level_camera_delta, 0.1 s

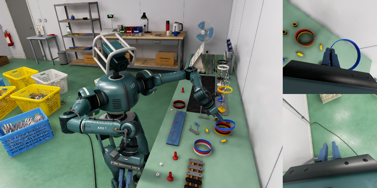R -97 612 438, -16 87 -47, -96 -2 29, 15. L 440 687 910, 63 77 -11, 0 -14 -99, 4. Base. Camera 887, -3 47 88, 100 6 0

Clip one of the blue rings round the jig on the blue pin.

R500501500 L485461539495481497496
